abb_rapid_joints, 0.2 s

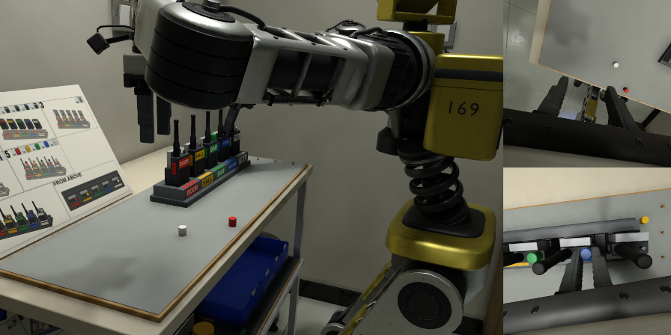R joints 105 39 -112 94 -92 61 40, 545 -162 947, 33 10 -94, 29 -96 0, 15. L joints 101 77 -82 118 -79 105 62, 350 336 1039, 0 0 -100, 33 -94 0, 54. Torso joints 393. Base. Camera -120 833 1180, 48 -83 -28, -86 -51 4
T_ROB_R: MoveAbsJ [105.1,38.5,-111.9,94.0,-91.9,60.9,39.6], vmax, fine, tool0;
T_ROB_R: g_MoveTo 14.6;
T_ROB_L: MoveAbsJ [101.1,77.3,-81.7,117.9,-78.5,105.5,61.8], vmax, fine, tool0;
T_ROB_L: g_MoveTo 54.2;
Set_torso [393.3];
Set_base [0.0,0.0,0.0];

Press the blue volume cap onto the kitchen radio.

T_ROB_R: MoveAbsJ [104.3,38.4,-112.3,94.0,-92.7,60.2,40.0], vmax, fine, tool0;
T_ROB_R: g_MoveTo 0.0;
